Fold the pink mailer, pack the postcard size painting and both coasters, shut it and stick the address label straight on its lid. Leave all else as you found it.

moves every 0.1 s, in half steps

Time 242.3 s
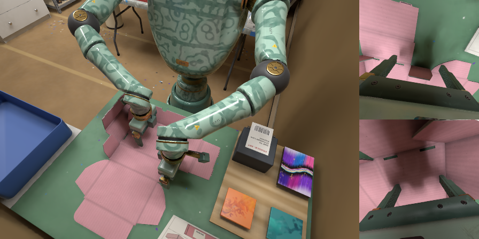C554 R468665353500600500540500592100e424582402 L495657313501600503459503409110e557585345

L458512520e461500507
L471508513
hold
L500502498
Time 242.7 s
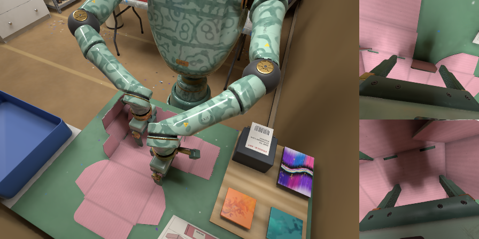C554 R468665353500600500540500592100e424582402 L490658315501600503459503409110e551585346

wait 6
L500504498
hold
hold
hold
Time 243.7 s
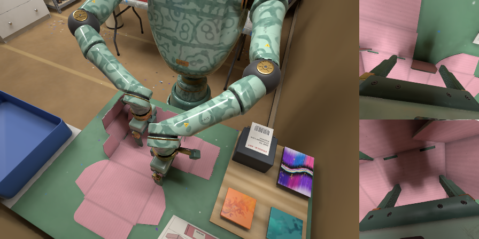C554 R468665353500600500540500592100e424582402 L490659315501600503459503409110e552585346

R497526506 L507500513
R497526508 L512498525502500498500
L510488523504500498500
L508480519508502497500
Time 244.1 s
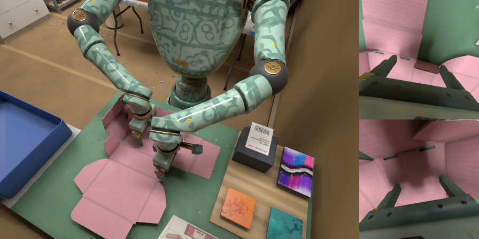C554 R468665353500600500539500592100e423582402 L492656319502600504460504409110e555584345

L508474521512502495500
L510472525515500493500
R496526504 L513472531517500491500
L517476538519502492500
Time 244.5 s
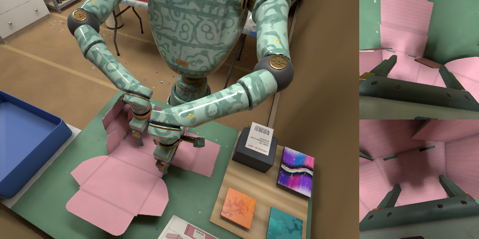C554 R469665353500600500539500592100e423582402 L494649324505599512460513409110e557580344

L516482542519502492500
L518490542515500491500
L518500542
L518510540508500497500
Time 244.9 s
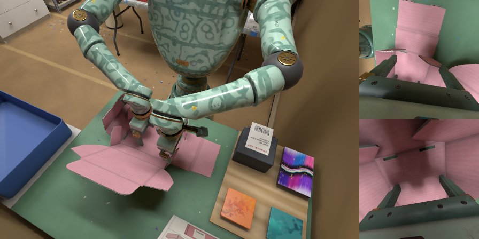C554 R469665353500600500539500592100e423582403 L497645331508598517460518410110e560577343

L521516536
L523522530506502497500
L522528526496500502500
L516530526485500507500
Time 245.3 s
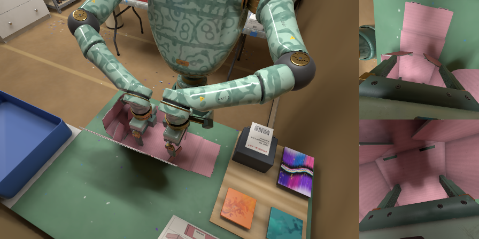C554 R469665353500600500539500592100e423582403 L501646337504599510460511409110e567577343

L505528516488500505500
L493522505496500502484
L488520501500500500500
L488522499498500502500
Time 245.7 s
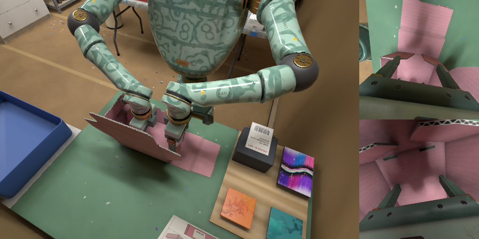C554 R469665353500600500539500592100e423582403 L500648337502600503459504409094e569578343

L492520499
hold
hold
hold
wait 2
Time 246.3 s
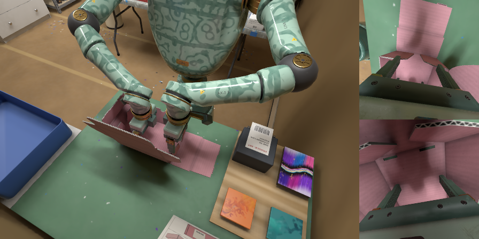C554 R469665353500600500539500592100e423582403 L499648337501600502459503409094e569578343

R495490506
R497450506500502500493
R500400504e478428496
R501376506500502500492
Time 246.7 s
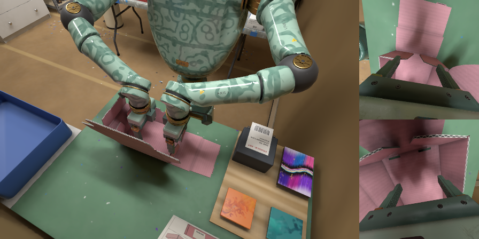C554 R468654354500600499539501592093e420574403 L499648337501600502459502409094e569578343

R495380510498510498500
R487400515493524493488
R476422522485544487500
R465444527480560480489
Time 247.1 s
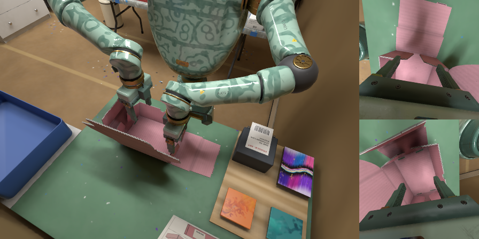C554 R466632357504600492555504583073e410559408 L499648337501600502459502409094e569578343

R457456530478566478500
R451462530478568474495
R442478523485566468500
R430494516487564463500
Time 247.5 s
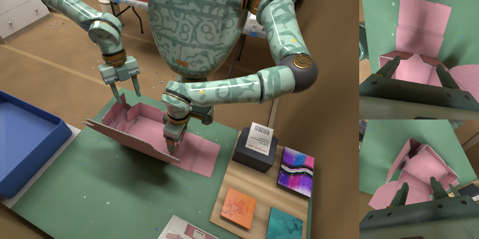C554 R455624363515595472589500545057e394556426 L499648337501600502459502409094e569578343

R423506513490562459500
R419512513490560455495
R417514511490560453500
R415514510490560455500
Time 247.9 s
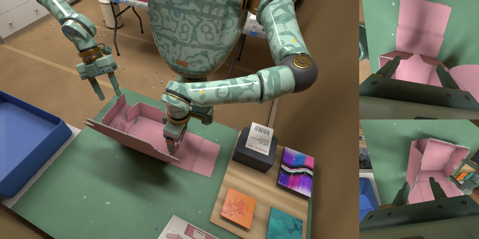C554 R438626366528585455595470503052e382565449 L499648337501600502459502409094e569578343

R417518509490560455500
R427530505488556457493
R452566494485544463500
R479598484482528472500
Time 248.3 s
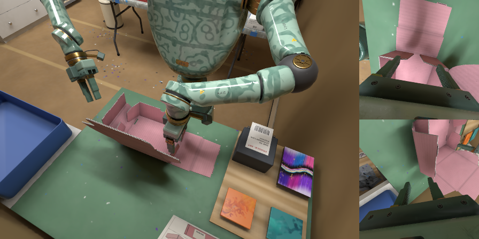C554 R423634367531570436575441472045e380573466 L499648337501600502459502409094e569578343

R500600480484516480500
R508580483487508487500
R507548491
R504516496
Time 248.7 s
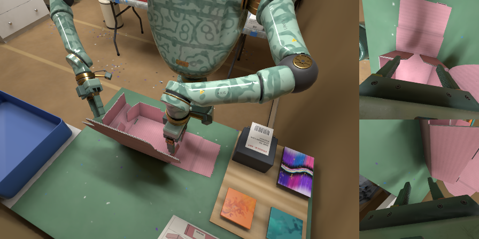C554 R424650364533561427566430472045e382584464 L499648337501600502459502409094e569578343

hold
hold
hold
hold
R500500496
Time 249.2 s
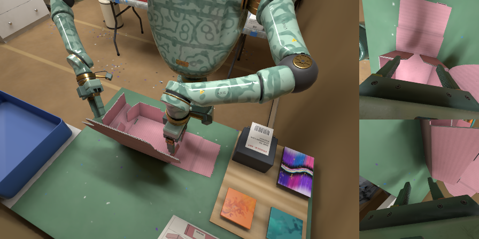C554 R424650364533561428566431472045e382585464 L499648337501600502459502409094e569578343

hold
hold
hold
R523500490
R546500478
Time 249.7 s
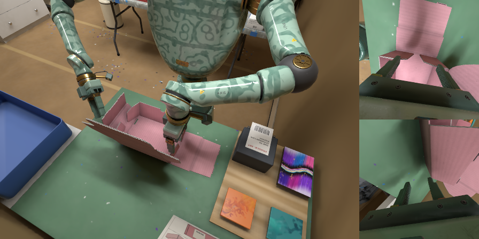C554 R426650363533561428566431472045e383586463 L499648337501600502459502409094e569578343

R559500473
R561498471
R561494473e519532468 L501524510502498498500
R560490475500500500500e517526465 L501526514500496500491
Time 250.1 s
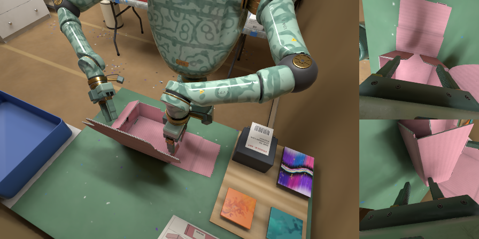C554 R438648357533560427566430472045e387594457 L499648337501600502459502409094e569578343

R552490479 L501530514
R540490484 L501530508498498502490
R533494487 L501532506496498502500
R531502487502498504500 L502530504498498502492
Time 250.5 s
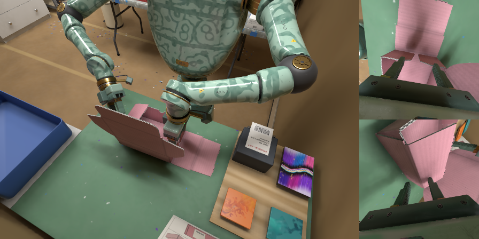C554 R448646354533560427566430472045e389598452 L499649338500600500461500408073e569579343

R525508488510500519500
R519510490517500538500
R513512493522500548500 L504526504500500498500
R509516495524498550500
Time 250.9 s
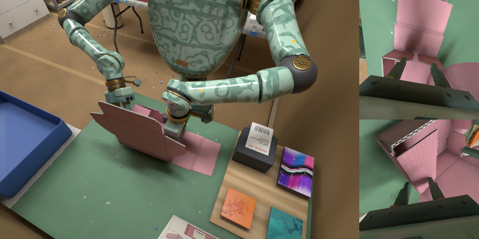C554 R451648352516573434580451466045e394598441 L498649338499600498461498408064e570579343

R507518495522498546500e533488427
R502522496518500542495e536490435
R500526498517500538500
R498528500515498532488 L504526504
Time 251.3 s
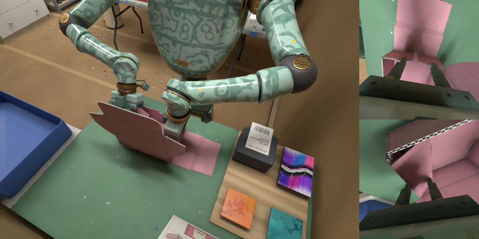C554 R452651352490583444591485461040e401597427 L498649338499600498461498408064e570579343

R498530500512498523500
R498532500509500517491
R494530501505500509500
R496534504504500500490
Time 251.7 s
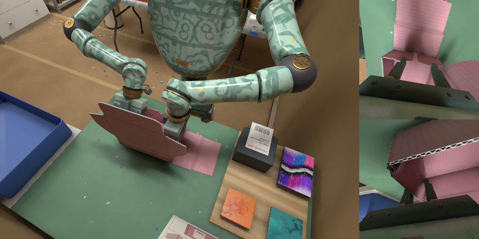C554 R451655352478583449592500461026e405598423 L498649338499600498461498408064e569579343

R491534505502500498490
R494534503502500498491
R494526501502502500492
R498524500
